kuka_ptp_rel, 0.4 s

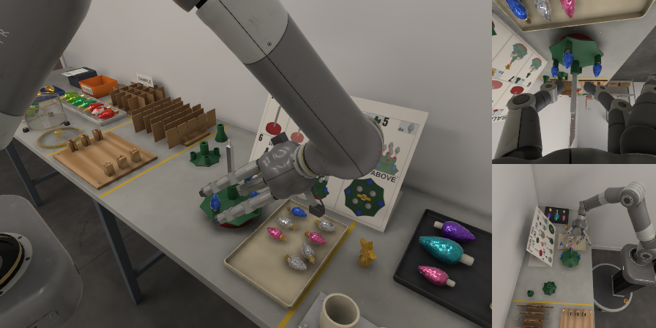R joints 21 36 -17 105 25 92 94, 536 -96 158, 12 73 -67, -99 14 -2, 36, tips 0 -31 176, 30 125 157, 0 29 178, -30 125 157. Torso joints 744. Base. Camera 127 -452 571, 60 57 -56, 68 -73 -2

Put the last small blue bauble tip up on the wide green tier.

PTP_REL {A1 -10.88, A2 7.36, A3 -3.41, A4 -16.89, A5 -11.16, A6 -10.34, A7 12.70}
GRIP(36.3)
